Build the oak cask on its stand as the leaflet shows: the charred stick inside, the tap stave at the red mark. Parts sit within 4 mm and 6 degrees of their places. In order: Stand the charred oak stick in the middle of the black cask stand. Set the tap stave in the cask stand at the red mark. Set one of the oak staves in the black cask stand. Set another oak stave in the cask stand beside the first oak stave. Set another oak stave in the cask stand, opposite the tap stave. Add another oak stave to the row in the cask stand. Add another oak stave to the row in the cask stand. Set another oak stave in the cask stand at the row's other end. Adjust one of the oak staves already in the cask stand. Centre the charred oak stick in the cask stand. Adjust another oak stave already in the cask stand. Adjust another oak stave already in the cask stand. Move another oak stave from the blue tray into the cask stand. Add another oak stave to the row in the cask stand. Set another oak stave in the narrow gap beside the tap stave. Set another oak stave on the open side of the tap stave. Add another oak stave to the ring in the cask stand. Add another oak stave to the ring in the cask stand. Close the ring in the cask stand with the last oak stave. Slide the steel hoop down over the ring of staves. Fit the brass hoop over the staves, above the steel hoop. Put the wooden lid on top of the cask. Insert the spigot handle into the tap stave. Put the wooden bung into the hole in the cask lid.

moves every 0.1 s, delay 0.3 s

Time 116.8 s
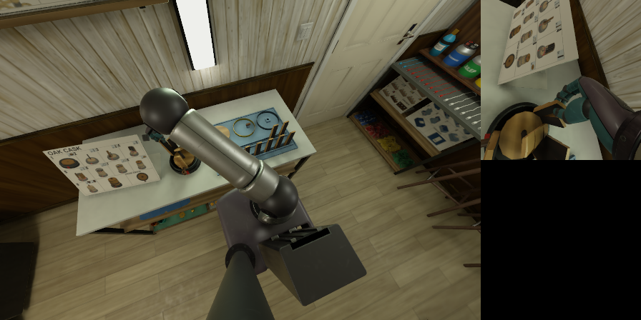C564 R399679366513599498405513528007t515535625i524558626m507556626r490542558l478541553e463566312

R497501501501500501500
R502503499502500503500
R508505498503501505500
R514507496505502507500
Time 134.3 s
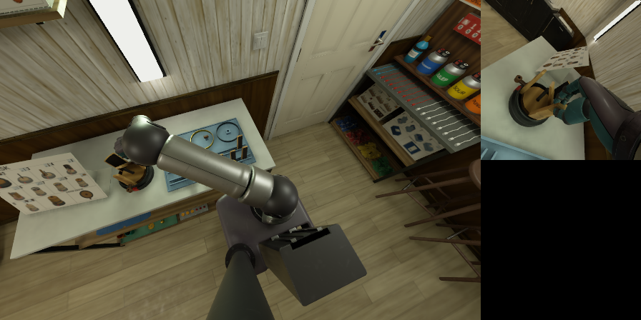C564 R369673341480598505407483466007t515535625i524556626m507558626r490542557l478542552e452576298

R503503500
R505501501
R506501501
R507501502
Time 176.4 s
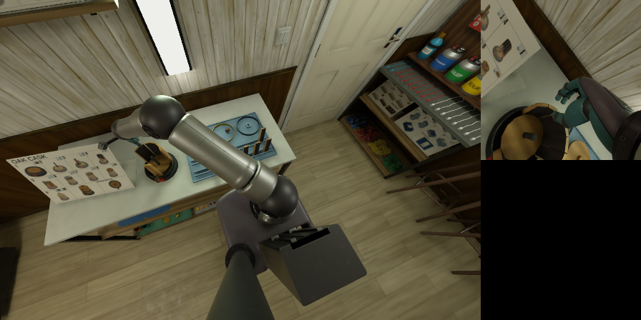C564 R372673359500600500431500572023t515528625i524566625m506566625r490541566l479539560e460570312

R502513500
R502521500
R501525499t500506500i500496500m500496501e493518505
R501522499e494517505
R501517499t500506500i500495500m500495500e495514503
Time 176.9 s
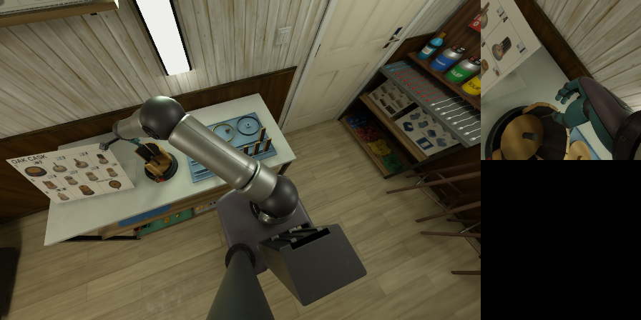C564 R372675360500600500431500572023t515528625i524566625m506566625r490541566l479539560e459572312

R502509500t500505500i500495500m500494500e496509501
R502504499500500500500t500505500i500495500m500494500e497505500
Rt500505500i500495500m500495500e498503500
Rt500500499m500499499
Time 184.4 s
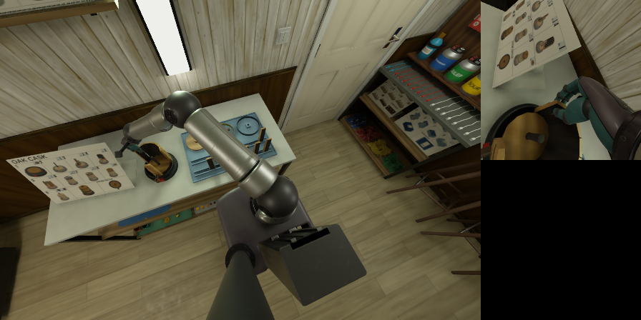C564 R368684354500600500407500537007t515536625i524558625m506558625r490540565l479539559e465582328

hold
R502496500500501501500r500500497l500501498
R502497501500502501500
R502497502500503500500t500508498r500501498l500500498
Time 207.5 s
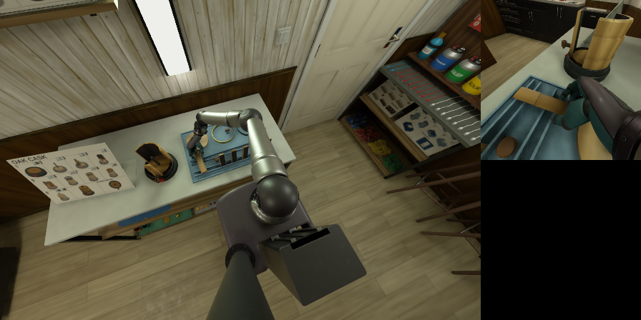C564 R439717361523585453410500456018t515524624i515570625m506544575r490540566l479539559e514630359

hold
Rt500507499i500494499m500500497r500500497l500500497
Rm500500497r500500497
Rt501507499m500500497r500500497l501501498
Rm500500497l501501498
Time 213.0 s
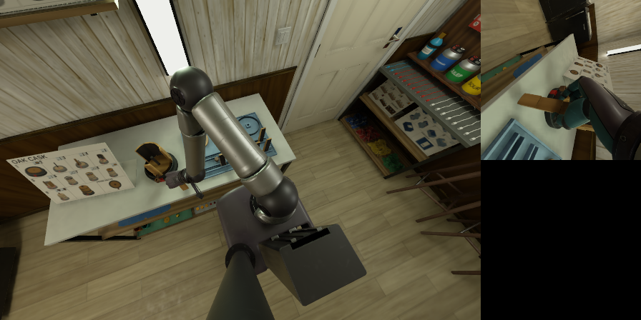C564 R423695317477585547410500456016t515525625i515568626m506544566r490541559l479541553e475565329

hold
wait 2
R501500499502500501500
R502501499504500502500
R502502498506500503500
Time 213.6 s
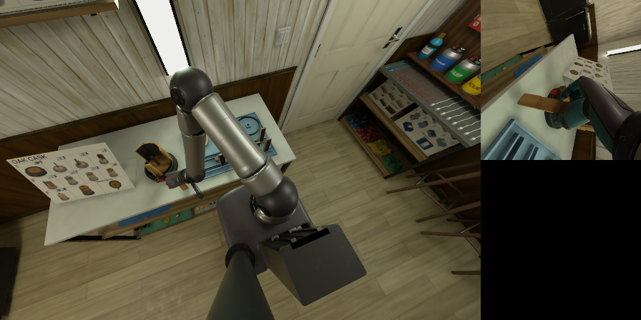C564 R423695317477585547410500455016t515525625i515568626m506544566r490541559l479541553e475565328

R502502499507500504500
R502502498507500504500t501506499
R502502499507500504500
R502502498507500504500
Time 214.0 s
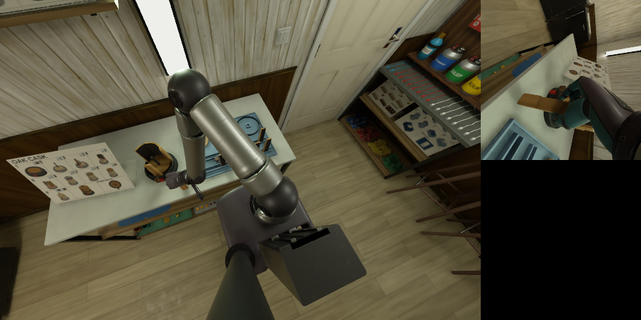C564 R423695317475583550410500455016t515525625i515568626m506544566r490541559l479541553e473566327

R502502498507500504500
R502502499506499504500
R502503499506499504500
R502505499
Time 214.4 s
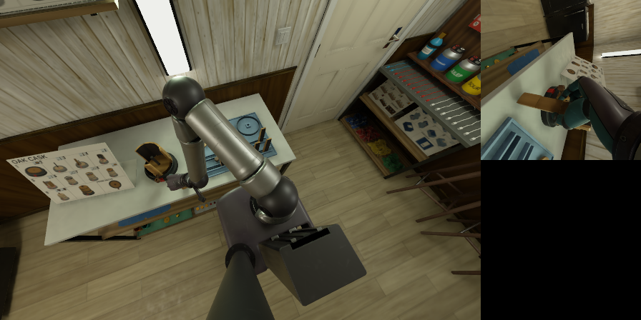C564 R423696316472578556411500455016t515525625i515568626m506544566r490541559l479541553e470570326

R501506499
R501507499
R501507499
hold
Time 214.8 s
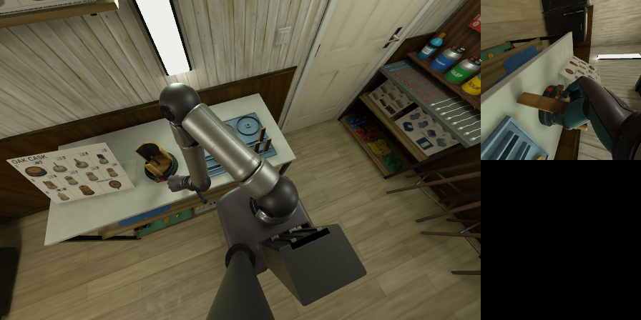C564 R423697316468572561411499455016t515525625i515568626m506544566r490541559l479541553e466573325

hold
R502502499
hold
Rt503506499
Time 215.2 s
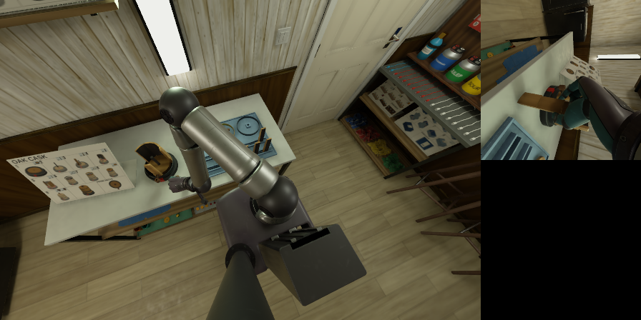C564 R423699316468572562411499455015t514526624i515568626m506544566r490542559l479541553e465576325

hold
hold
Rt501503499i500497499
Rt499500500i500499500
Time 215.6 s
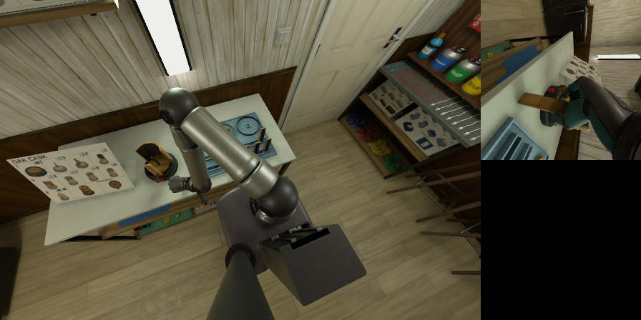C564 R423700316468572562411499455015t514526624i515568626m506544566r490542559l479541553e465576325

Rt499498500i500502500
Rt500496500i500504500
Rt500490500i500511500m500500502r500500502l500499501
Rt501491500m500500505r500499504l500498503
Rt501494500i501506500m500500506r500499505
Rm500500505r500499504l501498503
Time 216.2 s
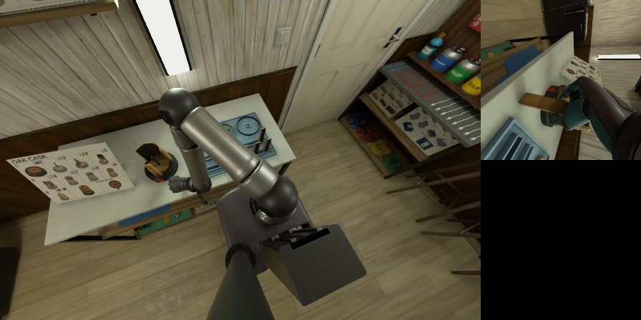C564 R423700316468572562411499455018t514523625i515570626m506544566r490542559l479541553e465577325

Rm500500504r500500502l501500502
Rr500500502
R501494500l500500501
R501486500l500500502
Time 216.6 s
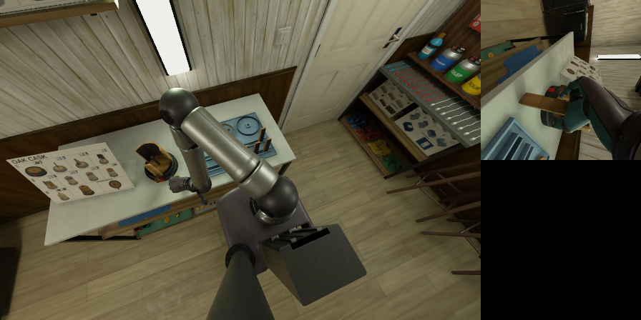C564 R423700316468572562411499455031t515515624i515579626m506544572r490540564l478539557e465577325

R501476500
R501467500499500500500
R501465500496500498500e525460496
R500468500491500495500
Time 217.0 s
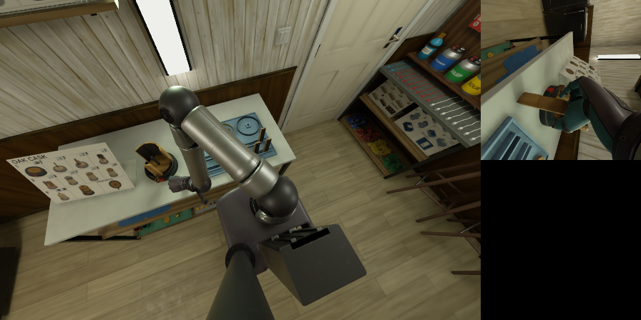C564 R423698316468572562411499455031t515515624i516579626m506543574r490540566l479539559e466575325

R500475501485501492500
R500479502482501491500
R500482503480500490500
R500483503479500490500
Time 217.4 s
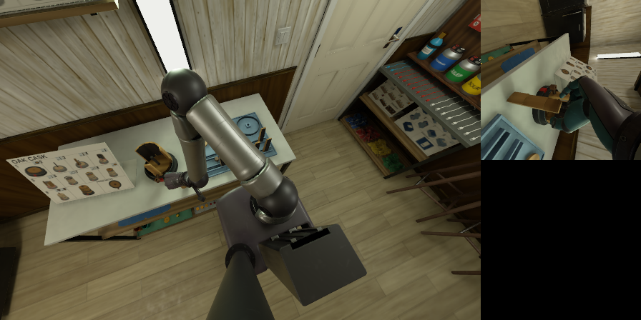C564 R423687316470577557411499455031t515515624i516579626m506543574r490540566l479539560e473563323

R500484503479500489500
R500484503479500489500
R500485503480500489500
R500485503480500490500
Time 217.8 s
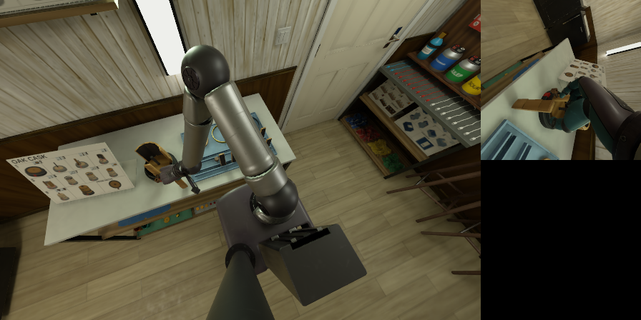C564 R422682316480591538411499455031t515515624i516579626m506543574r490540566l479539560e486553327

R500486503482500491500
R500488503484500493500
R501490502488500494500
R501493501491500496500
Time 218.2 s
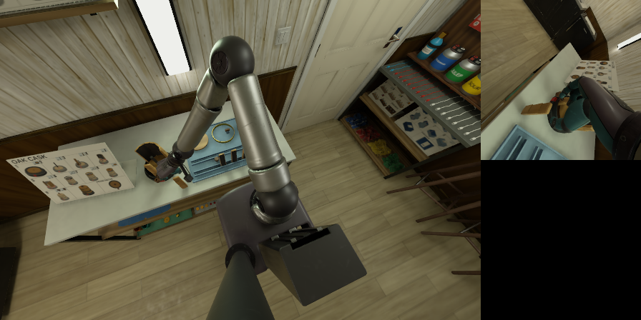C564 R422677316492599515410500456031t515515624i516579626m506543574r490540566l479539560e499554337

R501495500494500497500
hold
hold
hold
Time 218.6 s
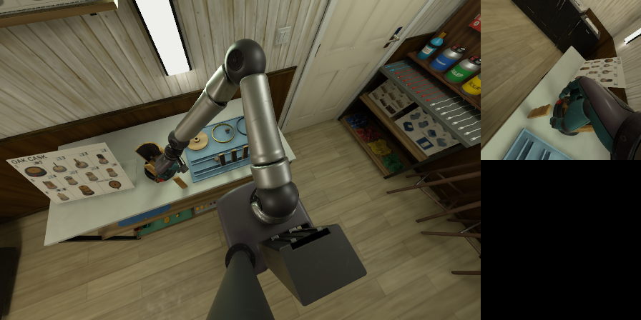C564 R422674317499600502410500456031t515515624i516579626m506543574r490540566l479539560e507559344

hold
Rt500499500i500501500m500500501
Rt500494501i501508501m499501512
Rt500484501i504518501m498509532
Rt500477499i505520500m499537547
Rt500479497i506519497m501560538
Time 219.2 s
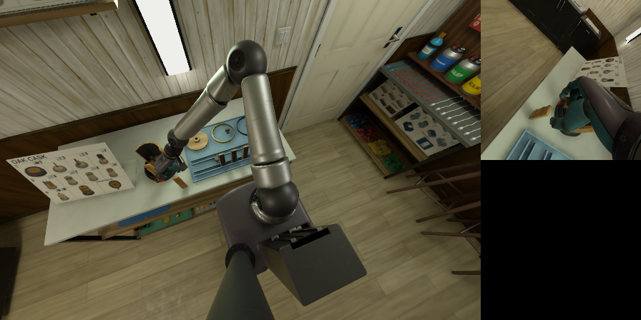C564 R423674317500600500410500456032t515515624i516579626m506543575r490540566l479539560e508561345

Ri505511497m502547519
Rm502529502
Rt500498500m500512500
Rm500507500
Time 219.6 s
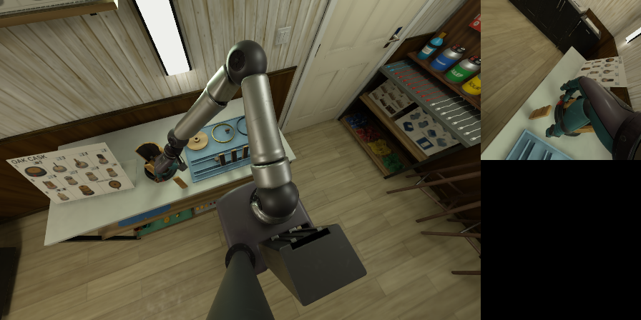C564 R422674317500600500410500456088t515492624i521602625m505587625r490540566l479539560e508561345

hold
hold
R501493499500502500500
R501488499500506500500t500505501i500492502m500494500
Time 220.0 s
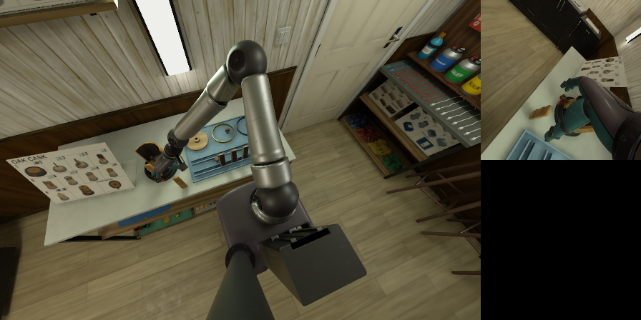C564 R422674317500600500410500456096t515488623i524606624m506606625r490540566l479539560e508561345

R501489499500514500500t500511501i500483501m500488500
R502495499500522500500t500513501i500484501m500488500
R501500500500529500500t500513500i500488500m500488500
R501502500500533500500t500512500i500488500m500488500
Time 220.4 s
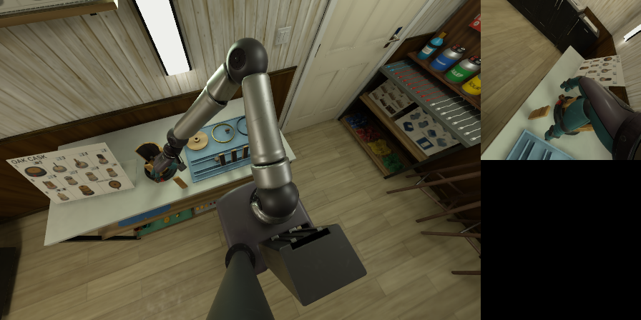C564 R422672317500600500409500459096t515491624i524602625m506603625r490540566l479539560e508559343

R501503500501536500500t500513500i500487500m500488500
R501503501501537500500t500514500i500488500m500488500
R501503502501537501500t500512500i500488500m500488500e461481442
R501502502501537501500t500510500i500489500m500488500
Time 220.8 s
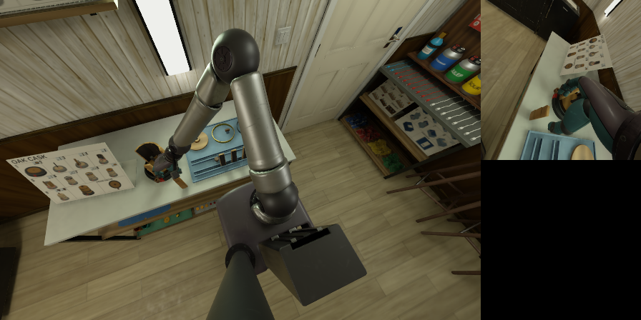C564 R422672317501600499400501491063t515507624i524583625m506587625r490540566l479539560e501549333

R502503502501537500500t500509500i500495500m500488500
R502503501501537500500t500508500i500496500m500495500e466495441
R501504500501537500500t500503500m500495500
R502504500501536499500t500503500m500498500
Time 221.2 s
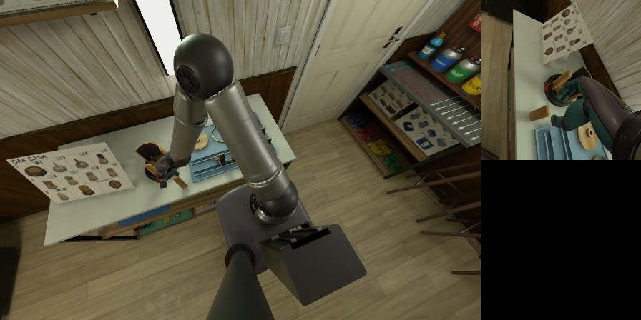C564 R422673317500600499406500534035t515521624i524568625m506572625r490540566l479539560e489542314

R501504500501535499500t500503499i500498499m500496499r500500499l500500499e474506448
R501505499501533499500t500500499i500499500m500499500r500500501l501500500e478509459
R502511499501527499500t500501500e479513474
R502518499500520499500r500500501l500500501
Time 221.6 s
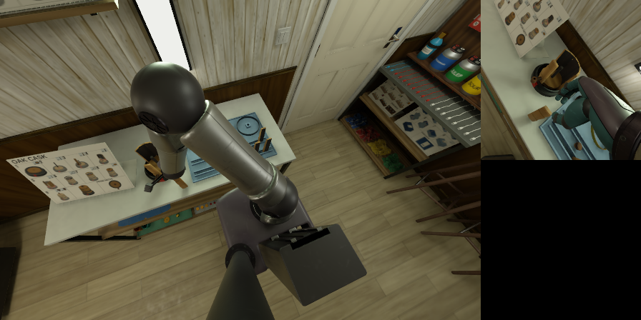C564 R422675318499600499429500570025t515526624i524566625m506566625r490540566l479539560e478541295

R502521499500512500500
R501518500
R501511499
hold
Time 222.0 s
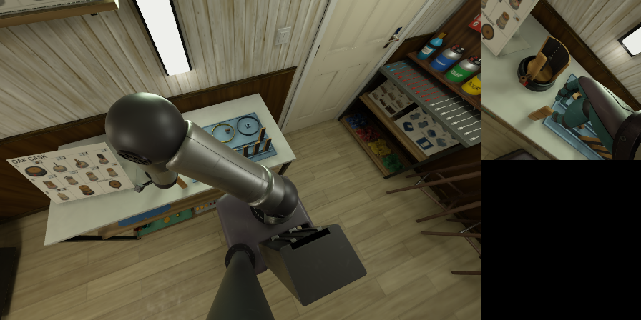C564 R422679318500600500453500588023t515528624i524565625m506565625r490540567l479539560e471545285

hold
hold
hold
R502505498
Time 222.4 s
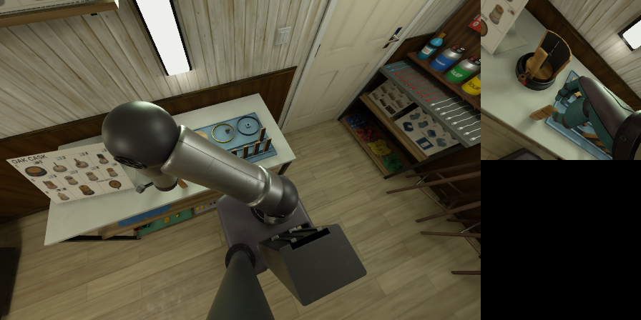C564 R422683318500600500456500590023t515528624i524565625m506565625r490540567l478539560e467548285

R503511496500501499500
R503518496
R502521497t500505500i500495500m500495500
R502519499
R502515499t500505500i500495500m500495500
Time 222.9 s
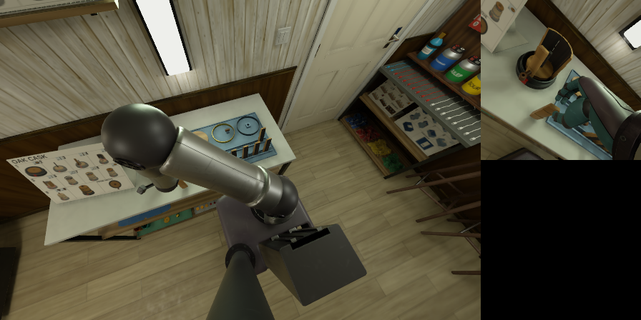C564 R423685318500600500456500590023t515528624i524565625m506565625r490540567l478539560e466550285

Rt500504500i500494500m500495500
Rt500504500i500495500m500495500
R501500500t500504500i500494500m500495500
Rt500499500i500499500
